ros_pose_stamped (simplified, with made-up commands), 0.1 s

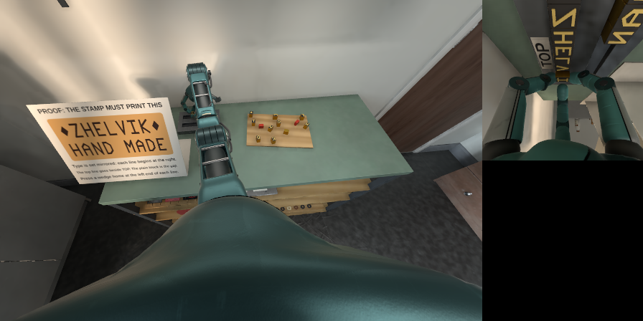R 708 169 54, 0 50 -87, -87 43 25, 14, tips 0 -19 152, 17 10 152, -6 3 146. Base. Camera 97 -7 599, 50 -5 -86, -11 -99 0
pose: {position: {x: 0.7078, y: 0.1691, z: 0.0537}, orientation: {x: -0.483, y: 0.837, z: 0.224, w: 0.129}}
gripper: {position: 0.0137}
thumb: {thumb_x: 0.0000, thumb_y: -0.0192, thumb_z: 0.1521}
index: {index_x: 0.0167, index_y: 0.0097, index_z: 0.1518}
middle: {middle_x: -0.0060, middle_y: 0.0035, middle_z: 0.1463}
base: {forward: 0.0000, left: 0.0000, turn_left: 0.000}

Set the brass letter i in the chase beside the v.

pose: {position: {x: 0.7075, y: 0.1670, z: 0.0487}, orientation: {x: -0.483, y: 0.837, z: 0.224, w: 0.129}}
gripper: {position: 0.0003}
thumb: {thumb_x: 0.0000, thumb_y: -0.0100, thumb_z: 0.1480}
index: {index_x: 0.0055, index_y: 0.0023, index_z: 0.1459}
middle: {middle_x: -0.0062, middle_y: 0.0029, middle_z: 0.1463}
